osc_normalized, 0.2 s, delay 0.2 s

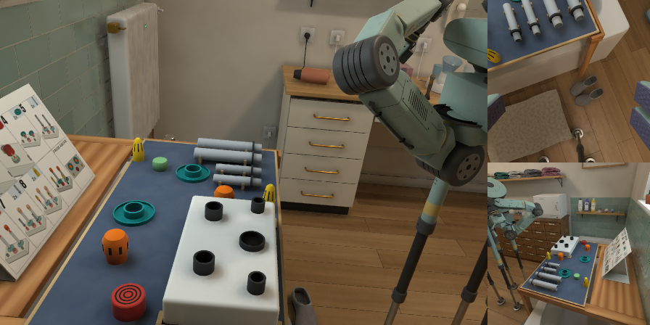R 363 -238 322, 42 -24 -88, -51 -86 -1, 120. Base. Camera 844 774 603, -15 -88 -46, -99 13 8

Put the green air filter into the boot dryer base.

[0.000, 0.000, 0.000, 0.000, 0.000, 0.000, -1.00, 0.060, -0.058, -0.103]
